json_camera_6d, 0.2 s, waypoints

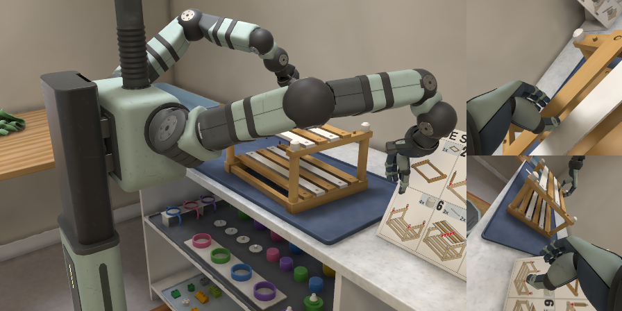R 361 59 1054, 1 92 38, -11 -38 92, 42, tips 13 12 105, 18 66 105, 3 66 105, -11 67 102. L 215 -117 1423, 3 94 34, -87 20 -46, 31, tips 13 -17 104, 18 -60 105, 4 -61 106, -11 -60 102. Base. Camera 634, -2 -93 -38
{"right": {"position": [0.361, 0.059, 1.054], "rotation": [-0.994, 0.053, -0.098, -0.111, -0.378, 0.919], "gripper": 0.042, "thumb": [0.013, 0.012, 0.105], "index": [0.018, 0.066, 0.105], "middle": [0.003, 0.066, 0.105], "ring": [-0.011, 0.067, 0.102]}, "left": {"position": [0.215, -0.117, 1.423], "rotation": [0.498, 0.277, -0.822, -0.867, 0.196, -0.459], "gripper": 0.031, "thumb": [0.013, -0.017, 0.104], "index": [0.018, -0.060, 0.105], "middle": [0.004, -0.061, 0.106], "ring": [-0.011, -0.060, 0.102]}, "base": [0.000, 0.000, 0.000]}

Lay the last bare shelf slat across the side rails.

{"right": {"position": [0.361, 0.059, 1.054], "rotation": [-0.993, 0.064, -0.098, -0.115, -0.376, 0.919], "gripper": 0.043, "thumb": [0.013, 0.011, 0.104], "index": [0.018, 0.067, 0.105], "middle": [0.003, 0.066, 0.105], "ring": [-0.011, 0.067, 0.102]}, "left": {"position": [0.194, -0.133, 1.438], "rotation": [0.423, 0.295, -0.857, -0.906, 0.168, -0.389], "gripper": 0.034, "thumb": [0.012, -0.014, 0.105], "index": [0.018, -0.060, 0.105], "middle": [0.004, -0.061, 0.106], "ring": [-0.011, -0.060, 0.102]}, "base": [0.000, 0.000, 0.000]}
